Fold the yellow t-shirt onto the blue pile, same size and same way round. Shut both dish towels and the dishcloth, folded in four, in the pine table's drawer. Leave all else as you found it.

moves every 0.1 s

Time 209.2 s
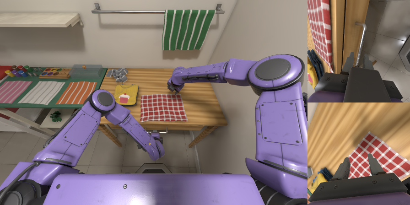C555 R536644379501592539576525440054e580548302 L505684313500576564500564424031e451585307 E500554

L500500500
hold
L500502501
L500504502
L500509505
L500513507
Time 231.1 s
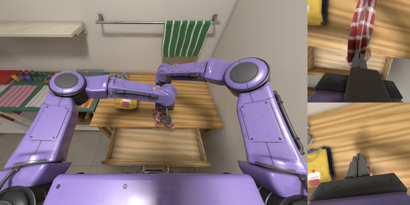C555 R518640385503589545600500494007e567552306 L517641335501597526600500495002e436565308 E500554

R520501483499513501500 L492501491499513501500
R525501478498517501500 L490502488499517501500
R527501473498519502500 L488504486499520501500
R527501471498520502500e509481491 L488505485499521502500
R527502469498521502500e508481491 L488507485499521502500
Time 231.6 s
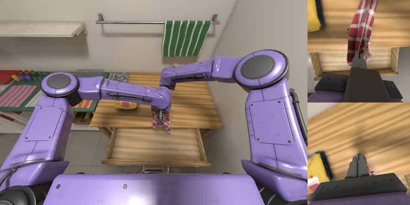C555 R527640377510590542596502473007e570544303 L513642330506597524596501472002e430566308 E500554

R526502469497521501500e507483491 L489507485499520502500
R524503467497521501500 L490508486499520502500
R522503466497521502500 L491509485499520501500e483512497
R520503464498521502500 L491510485499521501500e484512497
R519502463498521502500 L492512484499521500500e482515496
